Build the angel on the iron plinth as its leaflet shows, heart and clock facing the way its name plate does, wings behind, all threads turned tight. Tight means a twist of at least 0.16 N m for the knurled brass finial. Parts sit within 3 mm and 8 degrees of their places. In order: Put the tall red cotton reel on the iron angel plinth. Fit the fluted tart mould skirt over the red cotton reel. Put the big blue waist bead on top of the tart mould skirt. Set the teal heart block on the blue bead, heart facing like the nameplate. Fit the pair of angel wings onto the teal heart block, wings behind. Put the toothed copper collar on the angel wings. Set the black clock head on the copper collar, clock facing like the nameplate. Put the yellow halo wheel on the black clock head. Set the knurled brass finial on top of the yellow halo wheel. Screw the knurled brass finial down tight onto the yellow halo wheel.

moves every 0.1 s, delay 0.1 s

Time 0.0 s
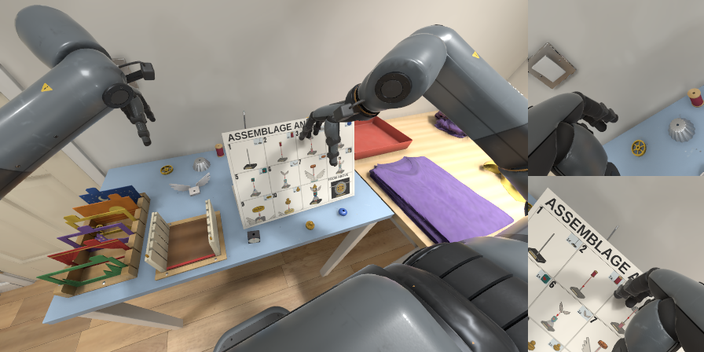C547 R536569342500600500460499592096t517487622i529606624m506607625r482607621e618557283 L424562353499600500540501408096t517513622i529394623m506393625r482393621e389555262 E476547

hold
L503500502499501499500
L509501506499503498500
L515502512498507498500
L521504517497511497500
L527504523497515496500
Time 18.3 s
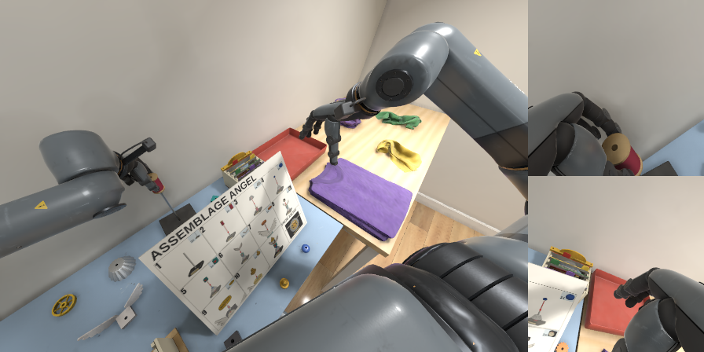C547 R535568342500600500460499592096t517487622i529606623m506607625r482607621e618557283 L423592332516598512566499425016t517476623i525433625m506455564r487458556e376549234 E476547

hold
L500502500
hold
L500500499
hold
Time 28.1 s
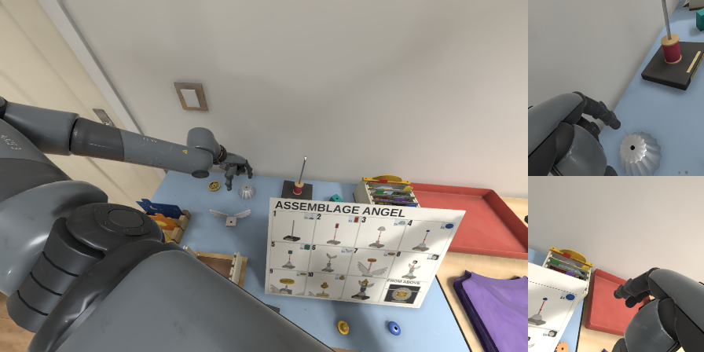C549 R610568272500600501549499587096t517487622i529606623m506607625r482607621e613556170 L478629356501598481436486425055t516502623i528406625m506456575r487460567e398532304 E529549

hold
L504505502501501500500
L507511505
L509518506500499500500
L509522505
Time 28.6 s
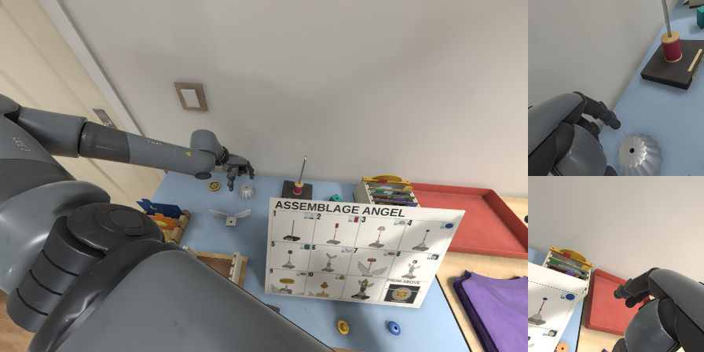C549 R610568272500600501549499587096t517487622i529606623m506607625r482607621e613556170 L480632357500598482435486425055t516502623i528406625m506456575r487460567e398535306 E529549

L507523503
L504521502
L502518500
L501513500500501500500e503506505
L500506500
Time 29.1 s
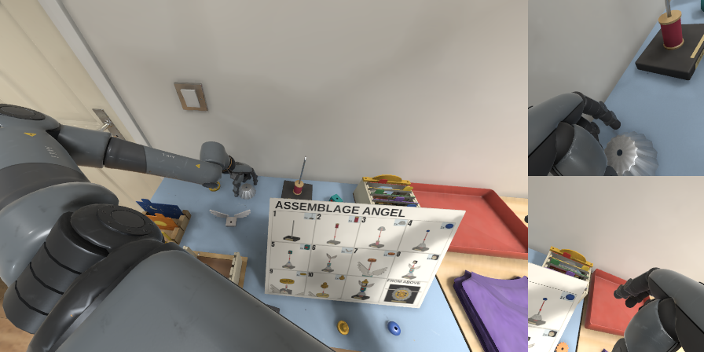C549 R610568272500600501549499587096t517487622i529606623m506607625r482607621e613556170 L483643358501598481436486425055t516502623i528406625m506456575r487460567e400545311 E529549

L500501500
hold
hold
hold
hold
L501501500
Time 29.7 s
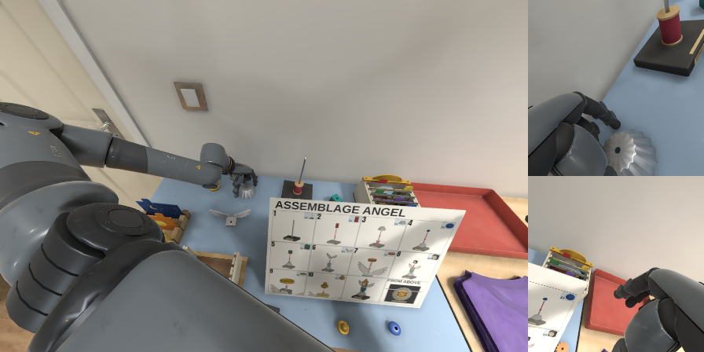C549 R610567272500600501549499587096t517487622i529606623m506607625r482607621e614556170 L483643359501598481435486425055t516502623i528406625m506456575r487460567e400545312 E529549

L501502501
L501503501
L500503501
L500500500
hold
hold
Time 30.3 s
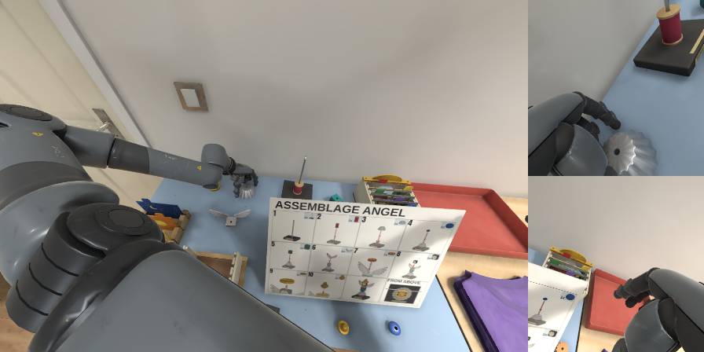C549 R610567272500600501549499587096t517487622i529606623m506607625r482607621e614556171 L483644359501598482435487425055t516502623i528406625m506456575r487460567e401546312 E529549

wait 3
Lt500499500
L499500501t500494500i499505500
hold
Lt500495500
L500499500t500497500i500502500
Lt501494500i500505500m500500498r500500498
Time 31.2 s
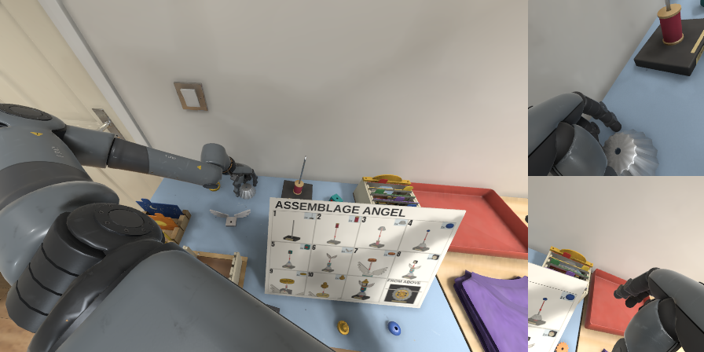C549 R610567272500600501549499587096t517487622i529606624m506607625r482607621e613556170 L483644359501598481435486425047t517496623i527410625m506456575r487460567e400546312 E529549

Li500506500m500500497r500500497
Lt500498500i500502500m500500501r500500501
Lt500496500i500505500r500500502
hold
Lt500501500i500501500
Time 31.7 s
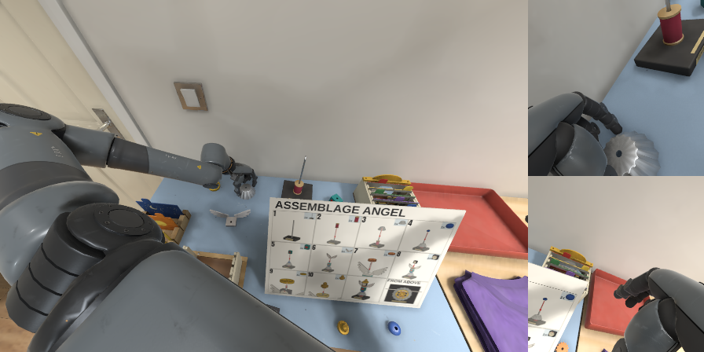C549 R610567272500600501549499587096t517487622i529606623m506607625r482607621e613556170 L483644359501598481435486425039t517491623i527415625m506456574r487460566e400546312 E529549

Lt500498500i500503500m500500499r500500499
Lt500496500i500504500m500500497r500500497
Lt500494500i499505500
Lm500500497r500500497
Li500505500m500500497r500500497
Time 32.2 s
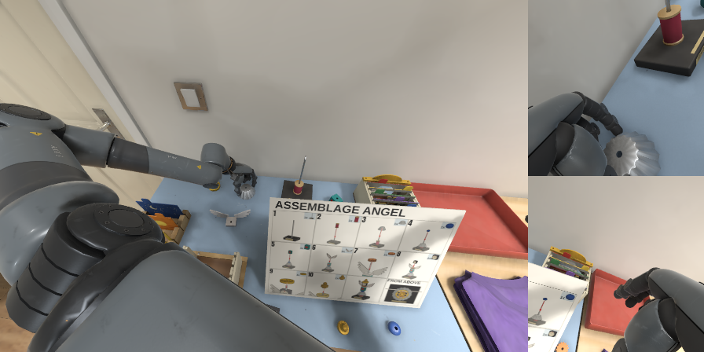C549 R610567272500600501549499587096t517487622i529606623m506607625r482607621e613556170 L483644359501598481435486425037t516490623i527417625m506456572r487459564e400546312 E529549

Lt501495500m500500497r500500497
Lm500500497r500500497
L499501499m500500497r500499498
L495501496500502500500
L490500492500505500500
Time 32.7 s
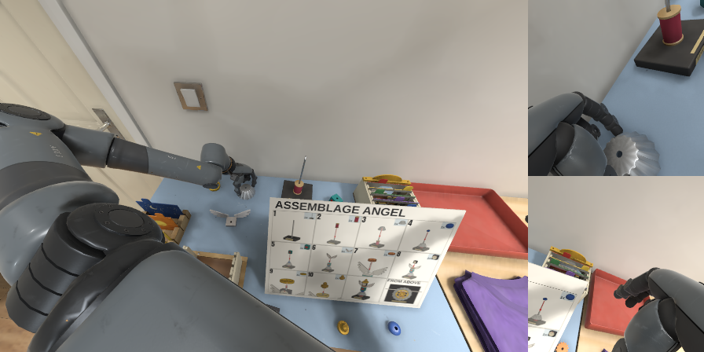C549 R610567272500600501549499587096t517487622i529606623m506607625r482607621e613556170 L483644359501598482435486425037t516490623i527418625m506456567r487459560e400546312 E529549

L485500487500508500500
L480501484500510500500
L475501484500511500500
L472500484500513500500
L469500487500514501500
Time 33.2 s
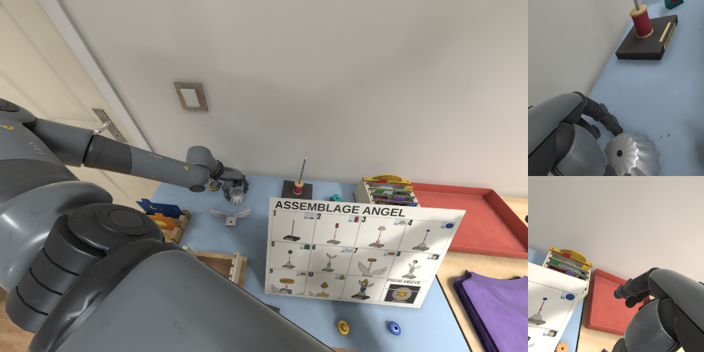C549 R610567272500600501549499587096t517487622i529606623m506607625r482607621e613556170 L472644351498598482423487438037t517490623i527418625m506456567r487458560e398538307 E529549

L469501489500513501500
L468501493500512501500
L466501495500512501500
L466501498500512501500
L467501500499511501500
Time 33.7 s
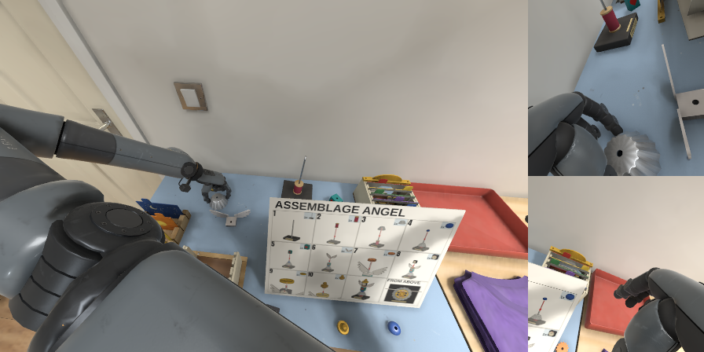C549 R610567272500600501549499587096t517487622i529606623m506607625r482607621e613556171 L455644347493598484411487457036t517489623i527418625m506456567r487458560e396529301 E529549

L466501502499510501500
L466501504500509500500
L467501506500508500500
L467501507499507501500
L466501508499506501500
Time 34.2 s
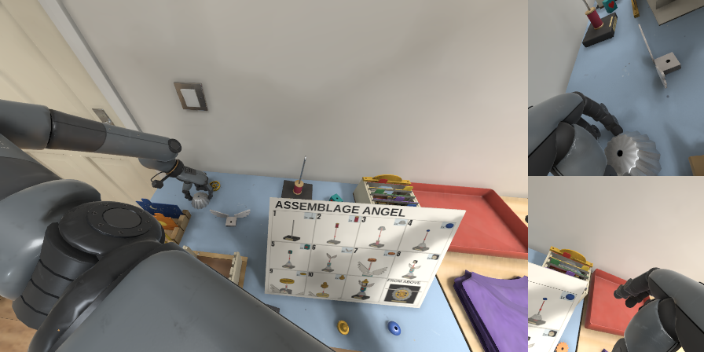C549 R610567272500600501549499587096t517487622i529606623m506607625r482607621e613556171 L437644349491598485405487473036t517489623i527418625m506456567r487458560e396528299 E529549

L467501508500506501500
L467501508500506501500
L466501508500505501500
L466501508500504501500
L467501507499505501500
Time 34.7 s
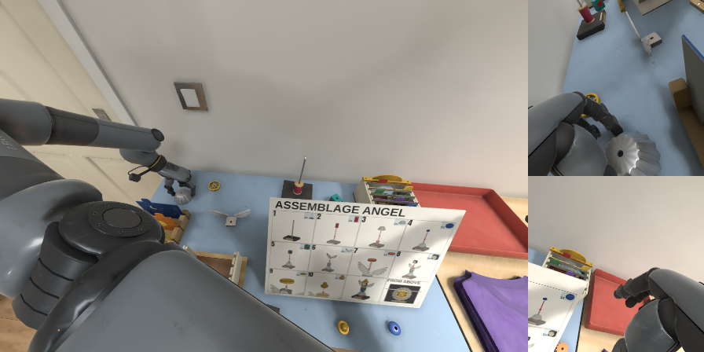C549 R610567272500600501549499587096t517487622i529606623m506607625r482607621e613556170 L420644353489598486402487482036t517489623i527418625m506456567r487458560e396529300 E529549

L467501506499505500500
L467501506500505500500
L467501505500506501500
L468501504500506501500
L472501503500505501500
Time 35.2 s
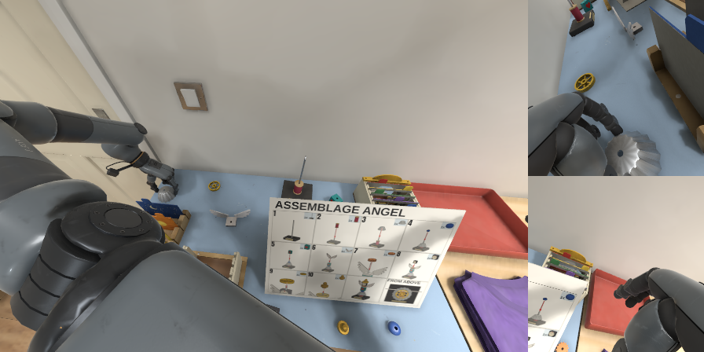C549 R610567272500600501549499587096t517487622i529606623m506607625r482607621e613556170 L402644357488598487401487492036t517489623i527418625m506456567r487458560e397533303 E529549

L477501503500505501500
L483501503500504501500
L488501502500503500500
L494501501
L497501500
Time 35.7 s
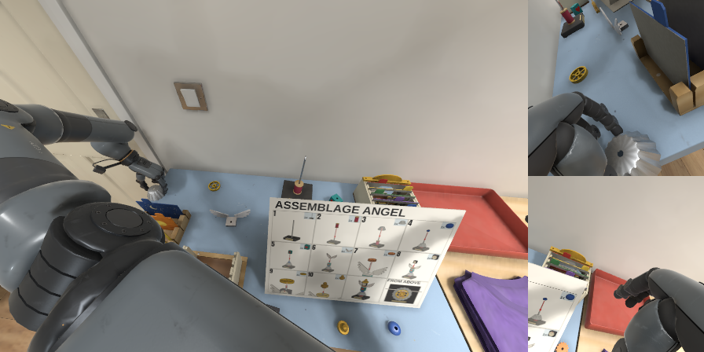C549 R610567272500600501549499587096t517487622i529606623m506607625r482607621e613556170 L392644358487598488401487500036t517489623i527418625m506456567r487458560e397537306 E529549

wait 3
Lt500499500i500501500
Lt500501500i500499500
Lt500502500i500499500
Lt500502500i500498500
Lt500503500i500498500
Lt500506500i500494500m500500501r500500501
Lt500511500i501489500m500500504r500501504
Lt500515500i501485500m500500506r500501505
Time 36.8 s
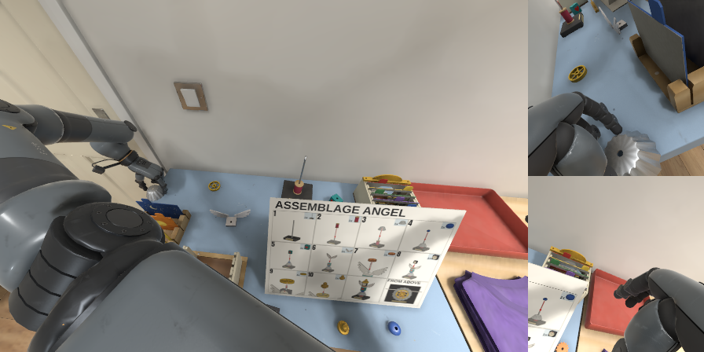C549 R610567272500600501549499587096t517487622i529606623m506607625r482607621e614556170 L392644358487598488401487500042t517493624i527414625m506456567r487458560e398538306 E529549

Lt500516498i501485498m500500505r500501505
Lm500500504
hold
Lr500500501
hold
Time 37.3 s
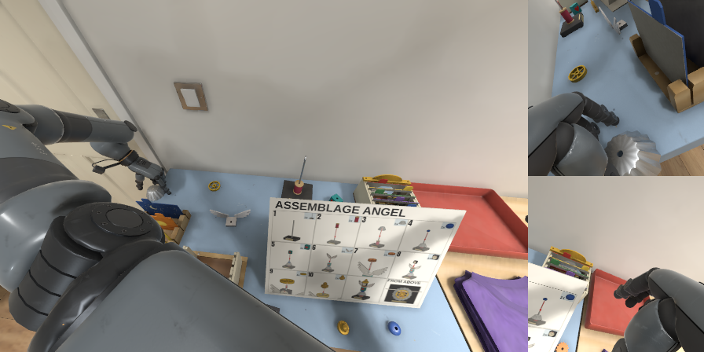C549 R610567272500600501549499587096t517487622i529606624m506607625r482607621e614556170 L392644358487598488401487500068t516512622i529399625m506456574r487460566e398538306 E529549

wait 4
L500498500
L500493500
L500489500
L500489500499499499500
L500493501498497497500
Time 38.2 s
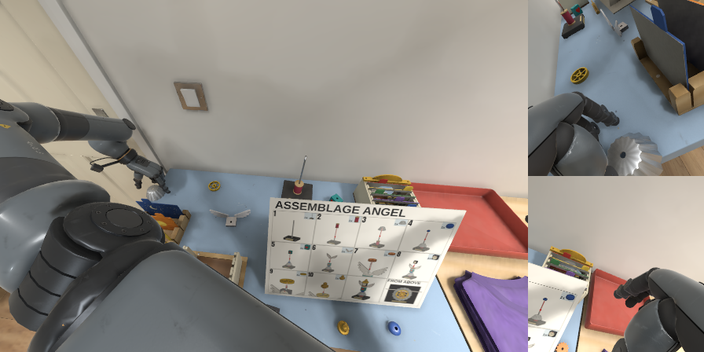C549 R610567272500600501549499587096t517487622i529606623m506607625r482607621e614556170 L392641358487598488401487500069t516513622i529399625m506456575r487460567e397536305 E529549

L500498502496495494500
L500502502495493492500
L500503502495493491500e499519502
L499502500496493492500e494521497
L497502497496493493500e494519494
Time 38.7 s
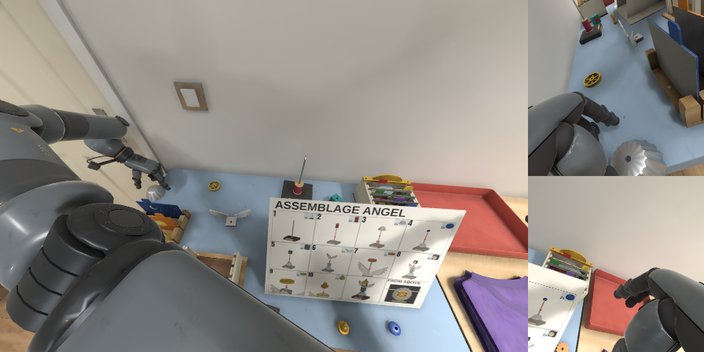C549 R610567272500600501549499587096t517487622i529606623m506607625r482607621e613556170 L393640359499598480400497491069t516513622i529399625m506456575r487460567e398541307 E529549

L499500499497493493500
L500501501497494493500
L500502502496492491500
L499502501494487486500
L497502499493485484500
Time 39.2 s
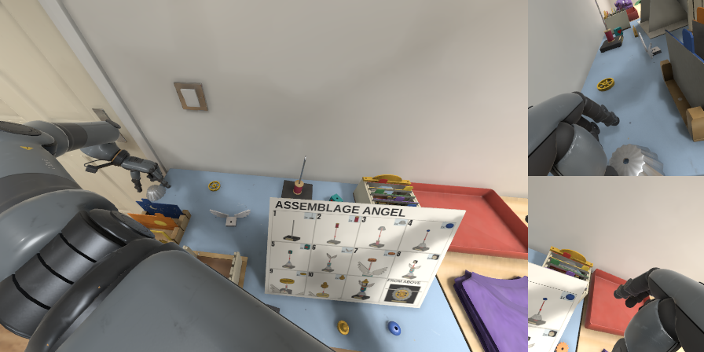C549 R610567272500600501549499587096t517487622i529606623m506607625r482607621e613556170 L393640359516595474403510478069t516513622i529399625m506456575r487460567e396551306 E529549

L497503499495486486500
L499504500497490491500
L501506500498494494500
L501505500499497497500
L501502500499499499500
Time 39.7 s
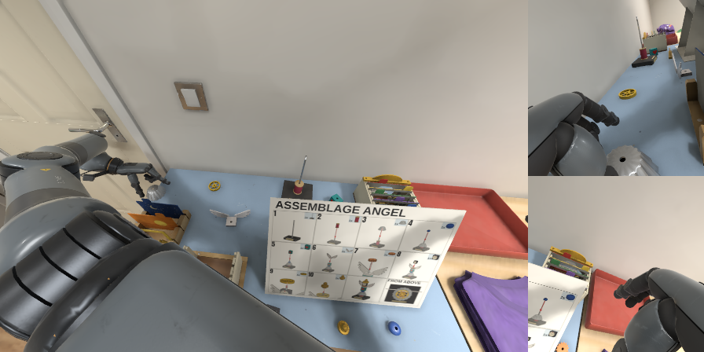C549 R610567272500600501549499587096t517487622i529606623m506607625r482607621e614556170 L393642359541587473414527457069t516513622i529399625m506456575r487460567e397566306 E529549

hold
L500500500
hold
hold
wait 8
L499501501500499500500e500504498
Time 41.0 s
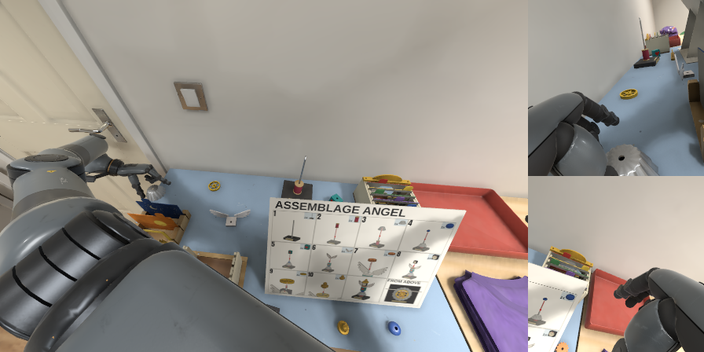C549 R610567272500600501549499587096t517487622i529606624m506607625r482607621e614556170 L393642359542586472415527456069t516513622i529399625m506456575r487460567e398567306 E529549

L498503501e501508499
L498505500500499500500
L499505501
L500506501
L500506501
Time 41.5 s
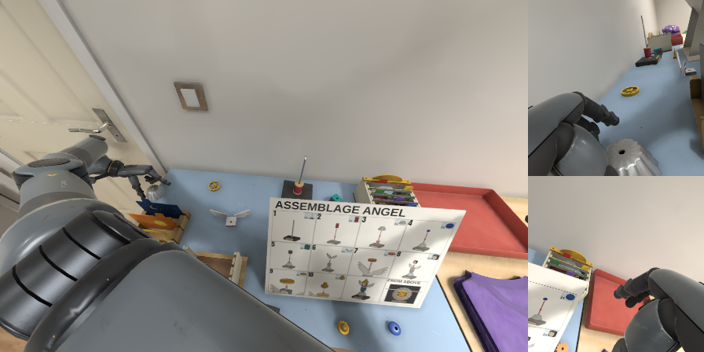C549 R610567272500600501549499587096t517487622i529606624m506607625r482607621e614556170 L392644360543586473415528455069t516513622i529398625m506456575r487460567e399570306 E529549

L501505500e502507500
L503504501e499504497
hold
hold
hold
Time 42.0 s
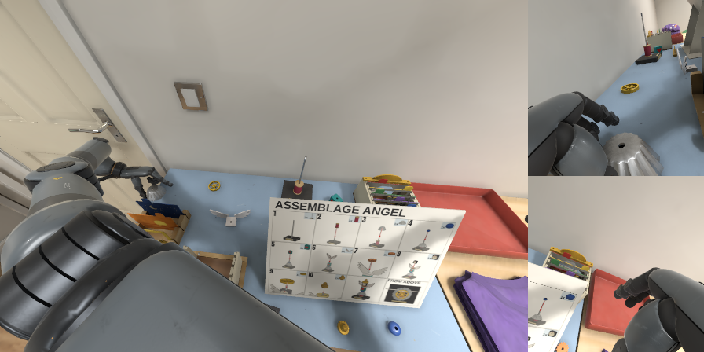C549 R610567272500600501549499587096t517487622i529606623m506607625r482607621e614556170 L393646360542586473415528455069t516513622i529398625m506456575r487460567e400573307 E529549

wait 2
Li500497499
Li499508502
hold
Li499508502
Li499508501
Li499508501
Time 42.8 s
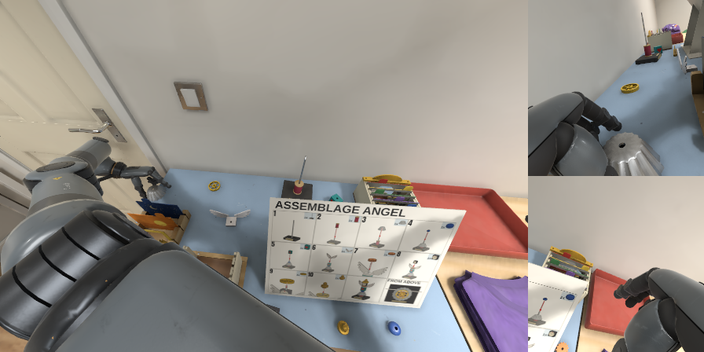C549 R610567272500600501549499587096t517487622i529606623m506607625r482607621e613556170 L393646360542587473415527455064t516513622i528408627m506456575r487460567e400573307 E529549

Li499508501
Li499508500
Li499508500
Li499508500
Li499508499
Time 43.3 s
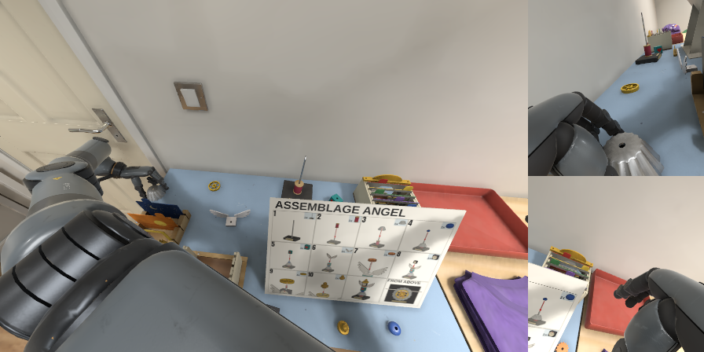C549 R610567272500600501549499587096t517487622i529606623m506607625r482607621e614556170 L393646360542587473415527455058t516513622i526422628m506456575r487460567e400573307 E529549

Li499508499
Li499508499
Li499508499
Li499508499
hold
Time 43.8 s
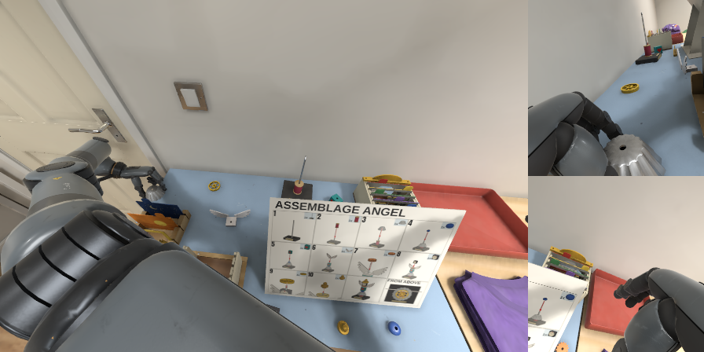C549 R610567272500600501549499587096t517487622i529606623m506607625r482607621e613556170 L393646360542586473415527455055t516515621i525431628m506456575r487460567e400573307 E529549

Lt501496502i500505499
hold
hold
hold
Le498503496
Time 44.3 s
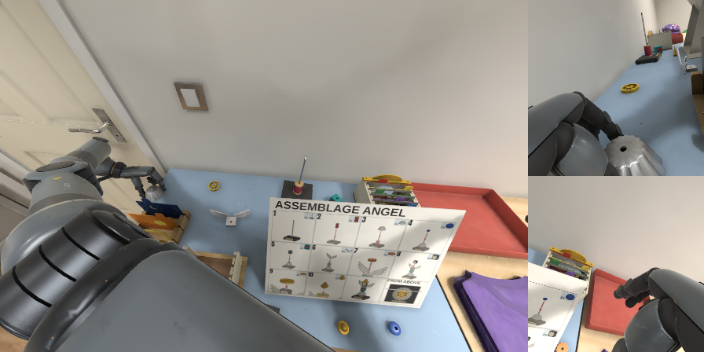C549 R610567272500600501549499587096t517487622i529606623m506607625r482607621e613556170 L393646360542587473415527455056t517516621i525431628m506456575r487460567e400573307 E529549

L501501499
L501501499500499499500e496506493
Le497509492
Le498509493
L500501499e498509494
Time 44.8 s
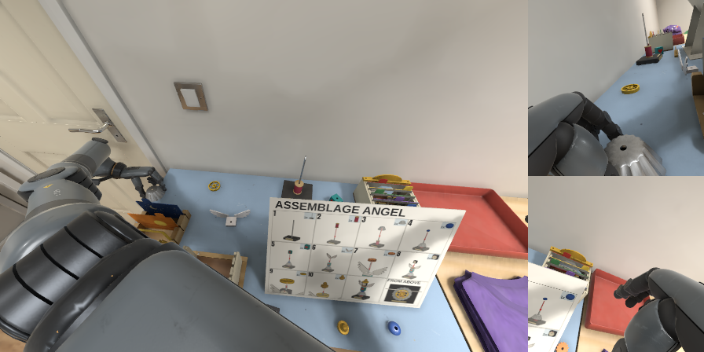C549 R610567272500600501549499587096t517487622i529606623m506607625r482607621e613556170 L393646360543586473416528454055t517516621i525431628m506456575r487460567e399575304 E529549

Le499510494
L501501499e500511494
Le501511494
L501502500499501499500e504511497
L501498500e501507496
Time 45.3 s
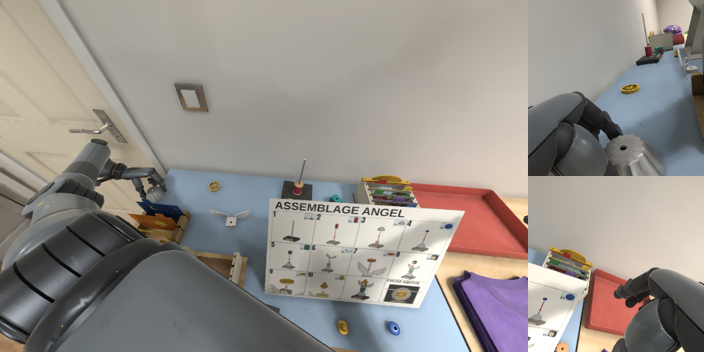C549 R610568272500600501549499587096t517487622i529606623m506607625r482607621e613556170 L393647360543587474416528454055t517516621i525431628m506456575r487460567e399581300 E529549

L500490500500500500500e494501490
L500481500e489494484
L501472499e484489482
L502463498e482486479
L503454498500501499500i500502499e483482479
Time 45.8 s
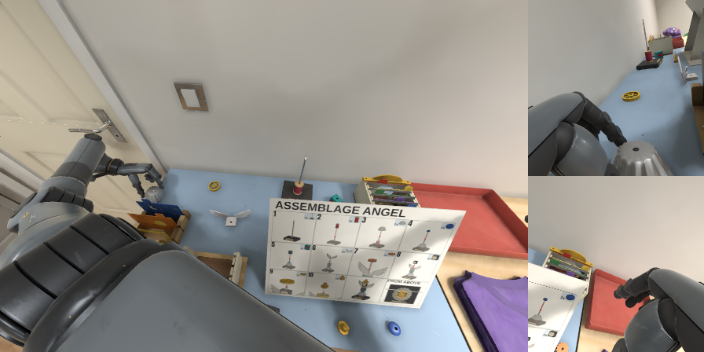C549 R610567272500600501549499587096t517487622i529606624m506607625r482607621e614556170 L393639360542587473415527455050t517512622i525436627m506456575r487460567e395580294 E529549

L507449495500502499500
L509456493500503499500i500501500
L506477495
L502494498
hold
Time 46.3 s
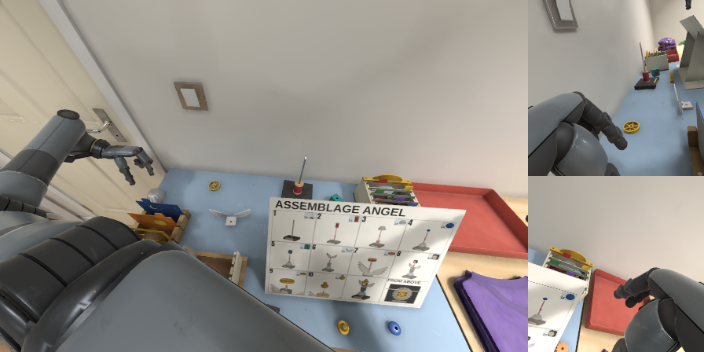C549 R610567272500600501549499587096t517487622i529606624m506607625r482607621e613556171 L396617357541587472414527458048t517512622i525437626m506456575r487460567e387571284 E529549

hold
hold
Lt500497501i500498500
L500506499t500480501i502478498
L499513499t500486501i503473498
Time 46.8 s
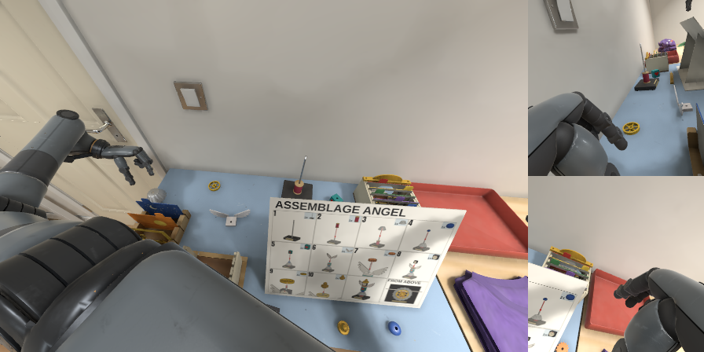C549 R610567272500600501549499587096t517487622i529606623m506607625r482607621e614556171 L396618357542586472414528457048t517511622i525437626m506456575r487460567e387571284 E529549

L497521498500499500500t500497500i503473499
L496526498t500511499i502479499
L496531497500498501500t500515498i502486499
L496533497i501490498
L496532497
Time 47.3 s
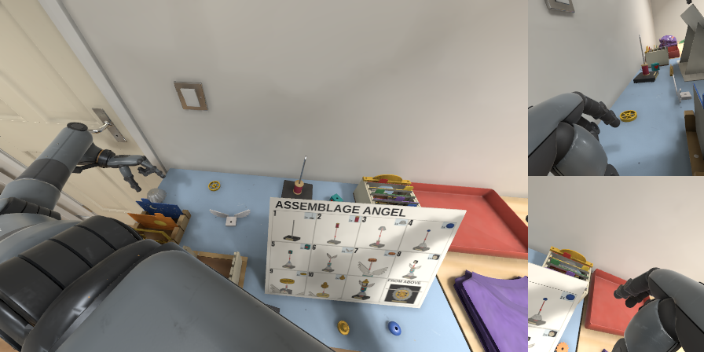C549 R610567272500600501549499587096t517487622i529606623m506607625r482607621e614556170 L395629356543586472415528456063t517507623i528400625m506456575r487460567e390576285 E529549

L498526498500499500500
L499518499i500499500
L499512499
L499506499
L500502499
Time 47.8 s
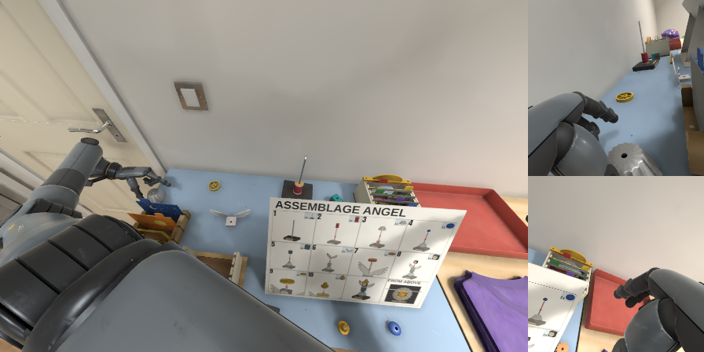C549 R610567272500600501549499587096t517487622i529606623m506607625r482607621e614556170 L393642355543586473416528455071t517512622i529395624m506456575r487460567e393582289 E529549

hold
hold
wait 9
L501501501
L502503501
L502505501
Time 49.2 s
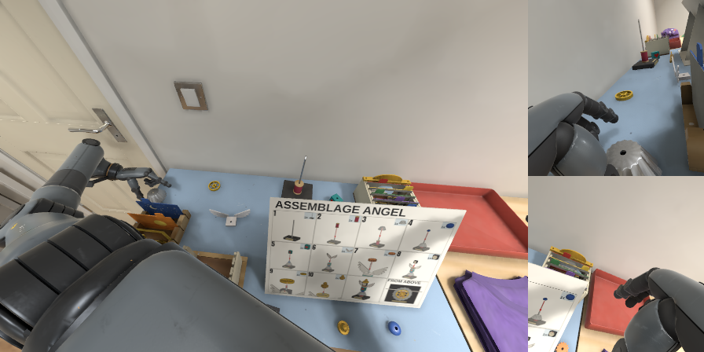C549 R610567272500600501549499587096t517487622i529606623m506607625r482607621e614556170 L393642356543586473415528455071t517513622i529395624m506456575r487460567e393582289 E529549

L502505501
L502505501
L502505500
L502505500
L503504501
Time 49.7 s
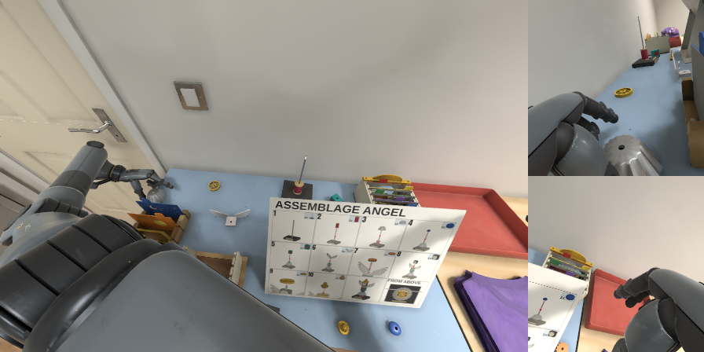C549 R610567272500600501549499587096t517487622i529606623m506607625r482607621e614556170 L395645356543586473415528455071t517513622i529395624m506456575r487460567e394583290 E529549

hold
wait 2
Li500501500
Li500505502
Li499508502
Li499508502
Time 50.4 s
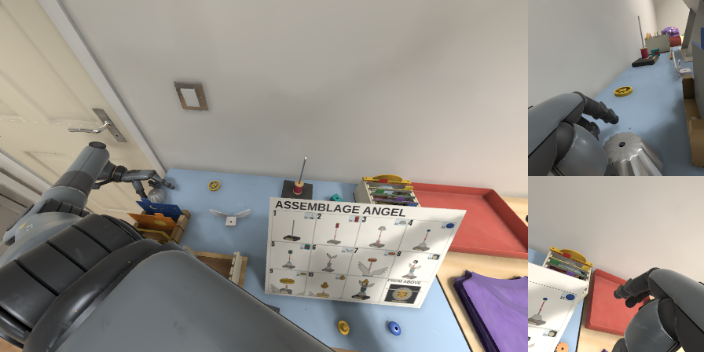C549 R610567272500600501549499587096t517487622i529606623m506607625r482607621e614556170 L395646356543586473415528455069t517513622i529398625m506456575r487460567e395584290 E529549

Li499508502
Li499508501
Li499508501
Li499508501
Li499508501
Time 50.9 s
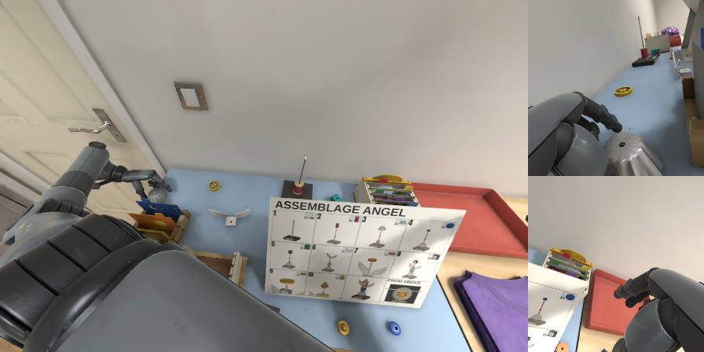C549 R610567272500600501549499587096t517487622i529606623m506607625r482607621e614556170 L395646356543586473415528455063t517513622i527411627m506456575r487460567e395584290 E529549

Li499508500
Li499508500
Li499508500
Li499508499
Li499508499
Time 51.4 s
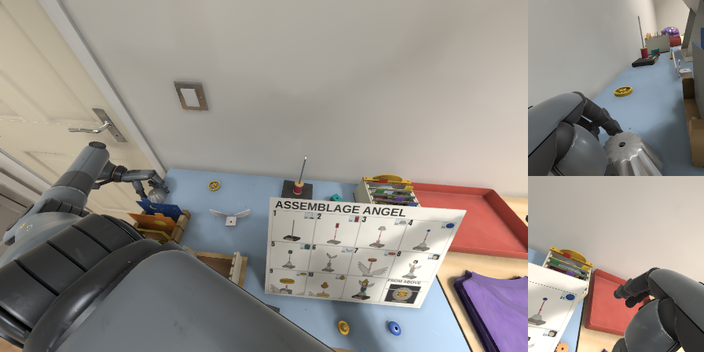C549 R610567272500600501549499587096t517487622i529606623m506607625r482607621e614556170 L395646356543586473415528455056t517513622i526424628m506456575r487460567e395584290 E529549

Li499508499
Li499508499
Li499508498
Li499507499
Lt500497501
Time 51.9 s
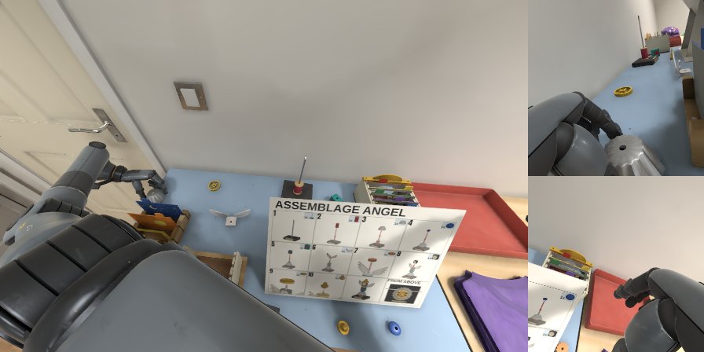C549 R610567272500600501549499587096t517487622i529606623m506607625r482607621e614556170 L395646356543586473415528455055t517516621i525431627m506456575r487460567e395584290 E529549

hold
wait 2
L502495501500501500500e497495499
L504490501
L509485502500503500500
L516483502500504500500
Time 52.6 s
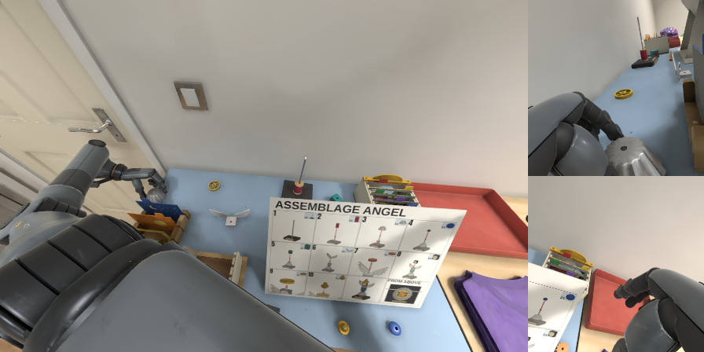C549 R610567272500600501549499587096t517487622i529606623m506607625r482607621e614556170 L396644356543586473415528455054t517515621i525433627m506456575r487460567e394582289 E529549

L524480502500505500500i499504499
L530478500500507499500i499505499
L537474499500508499500
L541473498500508499500i500503499
L541470497500507499500e493488492
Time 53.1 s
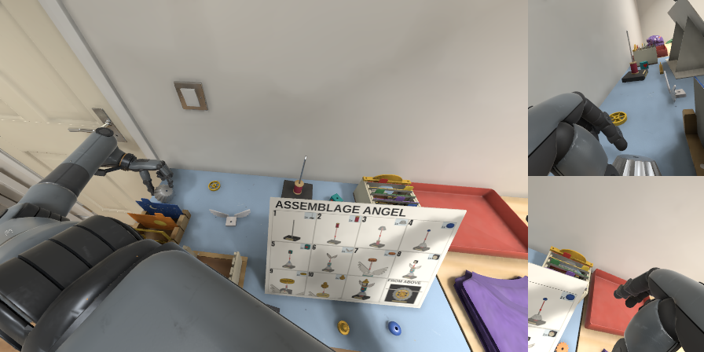C549 R610567272500600501549499587096t517487622i529606623m506607625r482607621e614556170 L410633356539586468410528465049t517513622i525439626m506456575r487460567e390579284 E529549

L531475496500506499500
L515487498
hold
hold
L500500500500500500500
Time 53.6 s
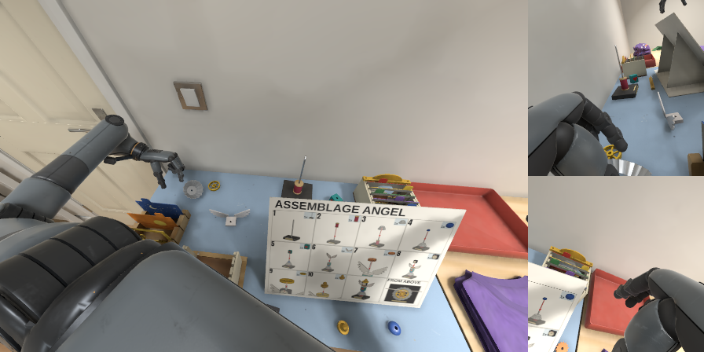C549 R610567272500600501549499587096t517487622i529606623m506607625r482607621e613556171 L423623355537586465408528473048t517512622i525441625m506456575r487460567e388576282 E529549

hold
hold
Lt499482502i502477500
Lt500485502i502476501
Lt500494501i503471500
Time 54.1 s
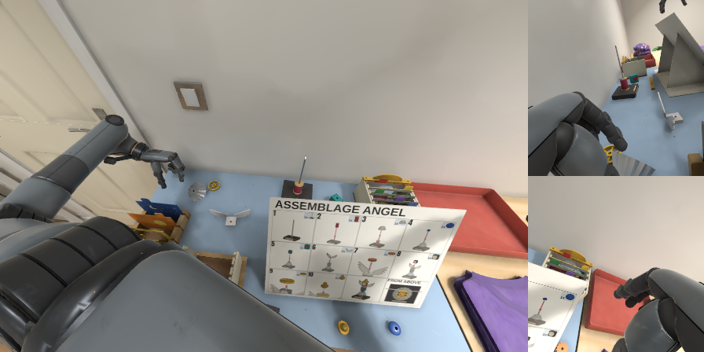C549 R610567272500600501549499587096t517487622i529606623m506607625r482607621e613556171 L423623355536586465408528473046t517508623i525436625m506456575r487460567e388576282 E529549

Lt500507500i502476500
Lt501511499i502482499
Lt501510498
Lt500506498i500495498
hold
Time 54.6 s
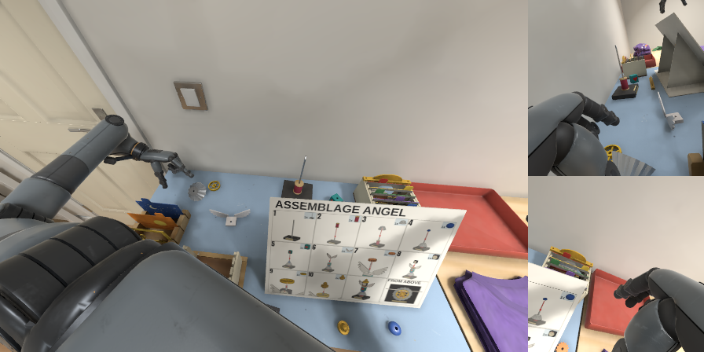C549 R610567272500600501549499587096t517487622i529606623m506607625r482607621e614556171 L423623355536586465408528473066t517509623i529399625m506456575r487460567e388576282 E529549

hold
L501502501496498501500
L503504501493495502500
L504505502490493502500
L505506502488492502500
